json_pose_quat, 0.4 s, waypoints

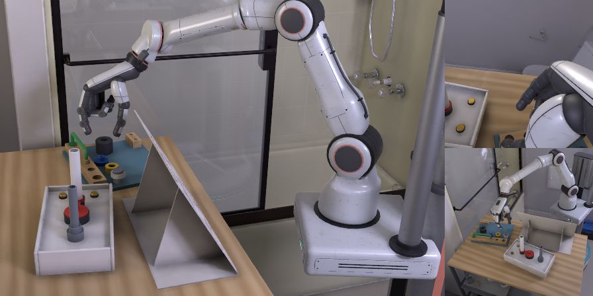R 719 -154 193, 3 32 -95, 100 -7 1, 36, tips 21 27 177, 21 106 178, 9 62 105, -14 57 94, -30 55 85. Base. Camera 402 1439 886, -1 -91 -42, -100 -1 4
{"arm": {"position": [0.719, -0.154, 0.193], "rotation": [0.109, -0.720, -0.674, -0.120], "gripper": 0.036, "thumb": [0.021, 0.027, 0.177], "index": [0.021, 0.106, 0.178], "middle": [0.009, 0.062, 0.105], "ring": [-0.014, 0.057, 0.094], "little": [-0.030, 0.055, 0.085]}, "base": [0.000, 0.000, 0.000]}

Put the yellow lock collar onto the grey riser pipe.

{"arm": {"position": [0.714, -0.259, 0.078], "rotation": [0.156, -0.752, -0.609, -0.196], "index": [0.022, 0.105, 0.178], "middle": [0.009, 0.062, 0.106], "ring": [-0.014, 0.056, 0.093]}}
